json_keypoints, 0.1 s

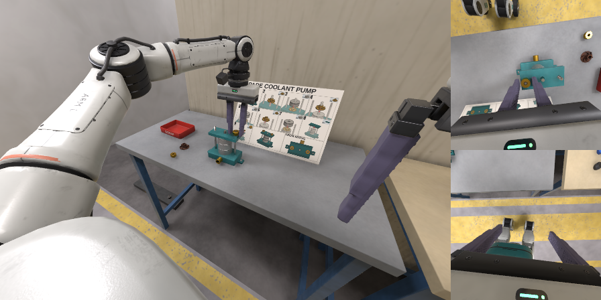R 318 -61 242, 0 0 -100, 0 -100 0, 128. L 559 346 140, 0 0 -100, -20 98 0, 34. Base. Camera 139 56 406, 64 52 -57, 63 -78 0
{"right": {"points": [318.0, -60.8, 362.5, 318.0, 13.2, 242.5, 318.0, -134.8, 242.5]}, "left": {"points": [559.0, 345.9, 259.7, 553.4, 372.5, 139.8, 564.2, 319.5, 139.7]}, "base": [0.0, 0.0, 0.000]}

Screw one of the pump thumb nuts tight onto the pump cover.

{"right": {"points": [318.0, -61.0, 362.4, 318.0, 13.0, 242.4, 318.0, -135.0, 242.3]}, "left": {"points": [559.2, 345.7, 260.4, 542.0, 366.8, 140.5, 575.8, 324.6, 140.4]}}
